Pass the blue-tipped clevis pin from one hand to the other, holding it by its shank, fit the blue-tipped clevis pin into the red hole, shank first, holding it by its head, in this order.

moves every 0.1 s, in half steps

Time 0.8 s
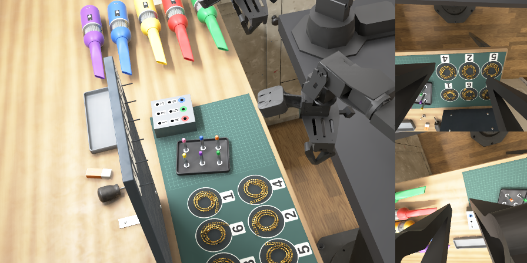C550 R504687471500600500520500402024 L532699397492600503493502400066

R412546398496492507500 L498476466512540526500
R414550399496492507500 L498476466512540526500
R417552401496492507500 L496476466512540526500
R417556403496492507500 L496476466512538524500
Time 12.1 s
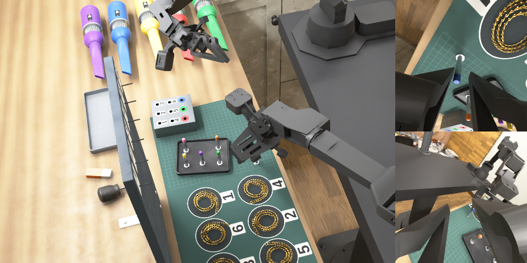C550 R487698468567518428459428443030 L504735423481593531423506436020

L500474518505500505480
hold
hold
hold
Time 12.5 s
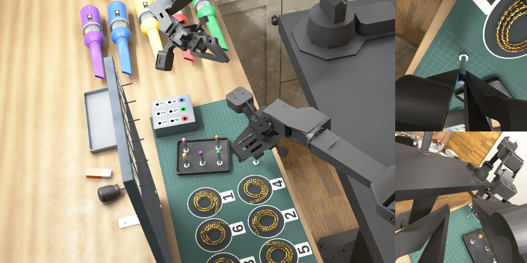C550 R487698468567518428459428443030 L504735424481593531423506436007

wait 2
R505480497495500503500 L498452509
R509472494494500508500 L498432509
R512472491 L500406508509502512500
R514472489 L500386510512502524500
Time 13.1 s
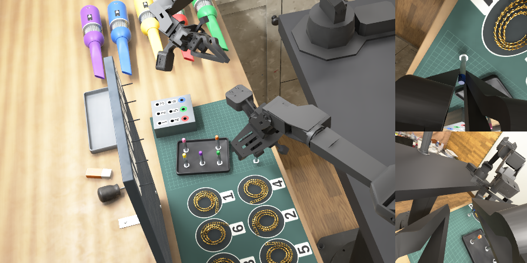C550 R487698468567518428459428444030 L504733424481594530423505436006

R517472486 L502374516517504537500
R519472485 L505370519519508547500
R521474485494498508500 L508384523520510551500
R523474484 L508394523519510553500
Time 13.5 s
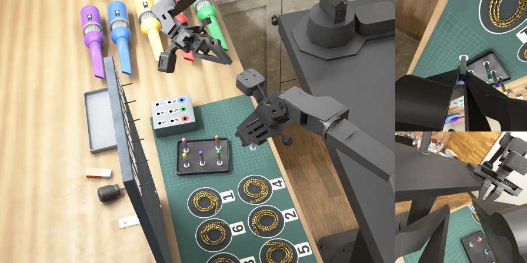C550 R489698466567518428459428444030 L504722426465587536422494438006

R524474482 L508398523519508555500
R526474479 L508400527519508555500
R527476477494498508500 L511402528521510555500
R529478477 L514406532519512555500
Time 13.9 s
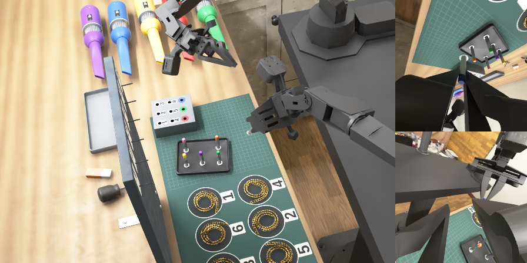C550 R492698464567518428460427445030 L505714429446573542423478440006

R529478475 L516408531520512557500
R529478475 L516414531517512555500
R527478475 L519430535515514554500
R525478477 L521448536513514553500
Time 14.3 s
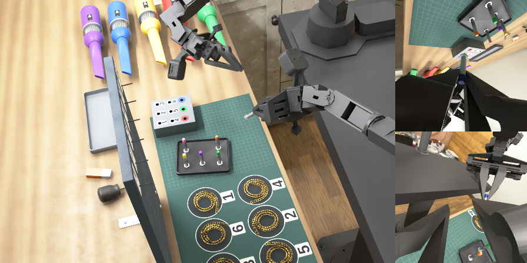C550 R495699461567517428460427445030 L506709433432556548428465440006

R524478480 L521450536511514555500
R523478482 L521450536509514555500
R523476482 L521450538510514557500
R521476483494498508500 L521460538510514557500
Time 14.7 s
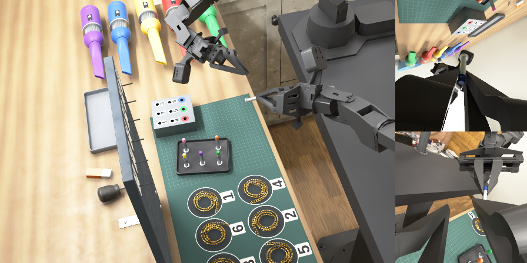C550 R498699457568518428460427445030 L508704439422530555438450440006

R519476485 L521464538509512555500
R515476486 L523464536509512555500
R514476489 L520458534510510551500
R514476489 L518456533513510544500
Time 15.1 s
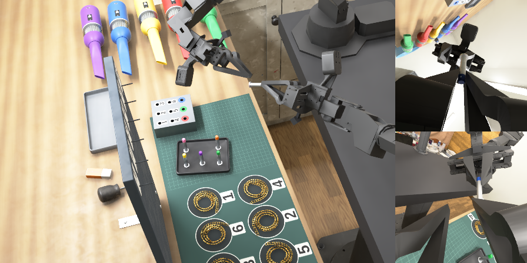C550 R499700456568517429461427445030 L510701443420509560448439440006

L517460527511508537500
R511474493 L513462520510506526500
R509472496 L510464514509504519500
hold
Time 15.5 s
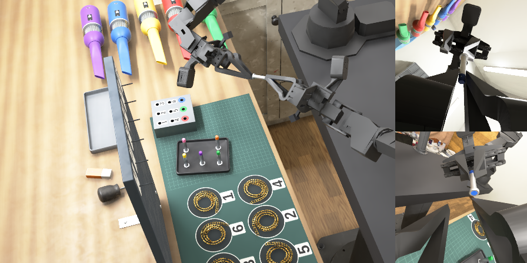C550 R500700455568518429461427445030 L512700447423494563457432440006

hold
hold
R505464497496510501500
R505454495496518499500
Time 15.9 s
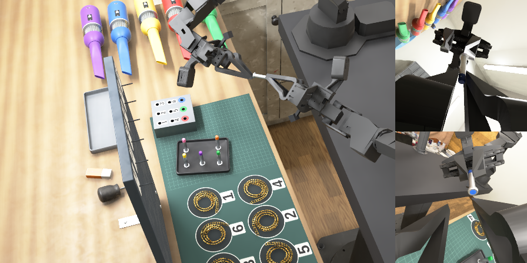C550 R500699455567517428460427445030 L513700447423492563458432441006

R509446487497524495500
R514448482495524495500
R516458482
R518466481
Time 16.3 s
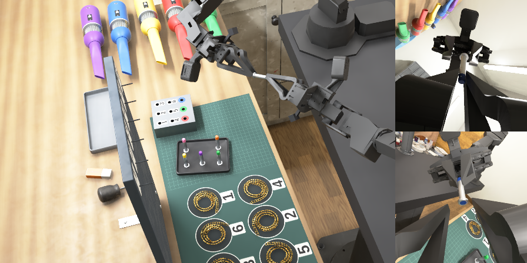C550 R501695453559514421450429450030 L513700447423492563458432441006

R517472486
hold
hold
hold
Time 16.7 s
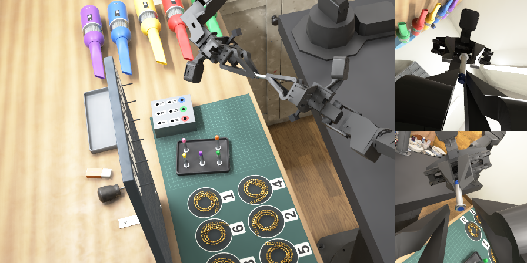C550 R502695451558514420450429451030 L513700447423492563458432441006

R508474498497502505470
hold
hold
hold
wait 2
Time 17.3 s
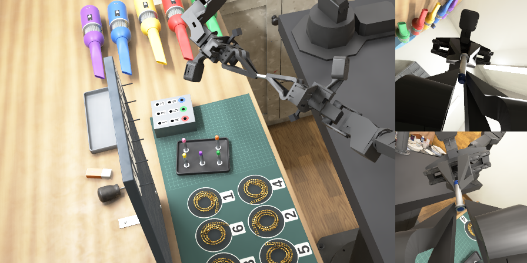C550 R502695451558514419449429451012 L513700447423492563458432440006

L503468505507500504523
hold
hold
hold
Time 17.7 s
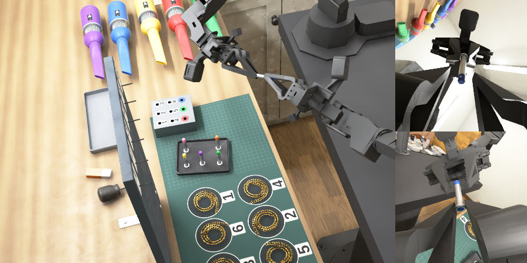C550 R502695451558514419449429451012 L512700447423492563458432440029

L512464499
L524458488
R500478500498500507500 L541456472
R488486501499500513500 L561450453
R474490502503500522500 L567438437
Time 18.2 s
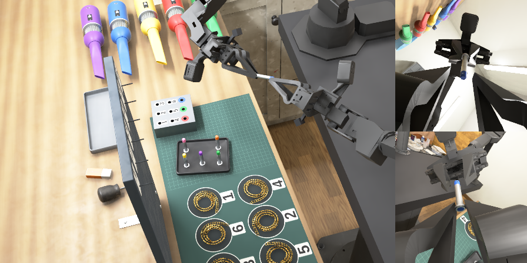C550 R502695451558515420449429451012 L515701445423493563458431441029

R464492503508498533500 L565436427
R457498502510494541500 L549436422
R458502498513492546500 L529436423
R458502496514490550500 L513438433
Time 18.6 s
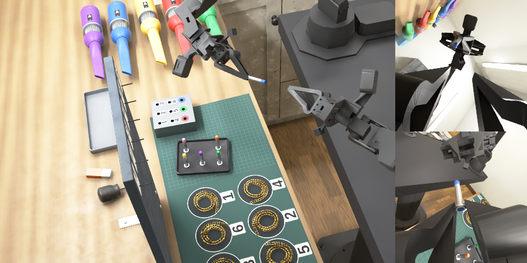C550 R498696451556527422462425446012 L524698434423492563458431441029

R458504496514490550500 L504444448
R458504496514488552500 L499450461
R456506498514488552500
R454506499514490552500
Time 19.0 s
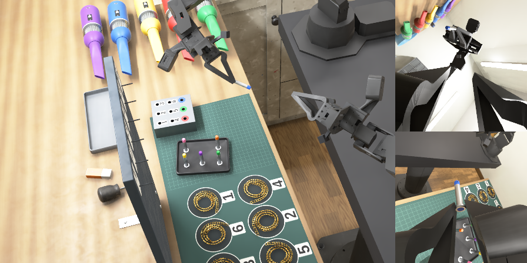C550 R491700451550550429487424436012 L525695427423492564458431441029

R452508499516490552500
R452508499516490552500
R452508499514490552500
R454502499514490552500
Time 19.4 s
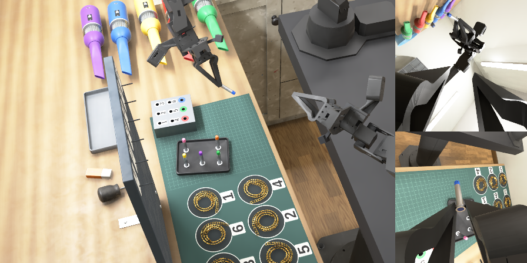C550 R484703452538568438509430429012 L525696427423492564458431441029

R454490499513490553500
R459488500513490554500
R463494499513490554500
R465496500515490554500
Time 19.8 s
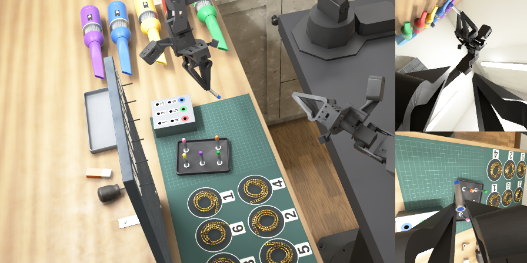C550 R477707453522581446529442424012 L525696427423492564458431441029

R465492500515490554500
R466492502515490554500
R465490500513490554500
R467488502513490554500
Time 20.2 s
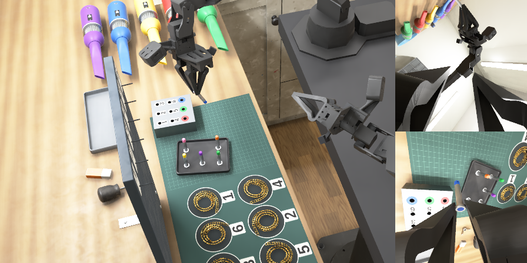C550 R471712454502590456546460421012 L525696427423492564458431441029

R469486501513490554500
R471486501513490553500
R473484500512490551500
R475482500512492549500
